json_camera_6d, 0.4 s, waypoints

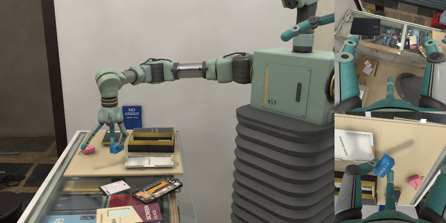R -204 120 1240, 1 95 30, -92 -11 38, 89, tips 0 -35 148, 98 56 127, -9 5 148. L 277 -96 598, -74 67 4, -53 -62 58, 142, tips 0 82 147, 71 -41 147, -71 -41 147. Base. Camera 552, 0 -96 -29
{"right": {"position": [-0.204, 0.120, 1.240], "rotation": [-0.398, 0.280, -0.874, -0.917, -0.109, 0.383], "gripper": 0.089, "thumb": [0.000, -0.035, 0.148], "index": [0.098, 0.056, 0.127], "middle": [-0.009, 0.005, 0.148]}, "left": {"position": [0.277, -0.096, 0.598], "rotation": [-0.408, -0.409, -0.816, -0.529, -0.623, 0.577], "gripper": 0.142, "thumb": [0.000, 0.082, 0.147], "index": [0.071, -0.041, 0.147], "middle": [-0.071, -0.041, 0.147]}, "base": [0.000, 0.000, 0.000]}

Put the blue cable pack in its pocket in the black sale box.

{"right": {"position": [-0.179, 0.093, 1.255], "rotation": [-0.870, 0.195, -0.454, -0.492, -0.258, 0.831], "gripper": 0.086, "thumb": [0.000, -0.033, 0.148], "index": [0.097, 0.057, 0.127], "middle": [-0.007, 0.002, 0.146]}, "left": {"position": [0.277, -0.096, 0.598], "rotation": [-0.408, -0.409, -0.816, -0.529, -0.623, 0.577], "gripper": 0.142, "thumb": [0.000, 0.082, 0.147], "index": [0.071, -0.041, 0.147], "middle": [-0.071, -0.041, 0.147]}, "base": [0.000, 0.000, 0.000]}
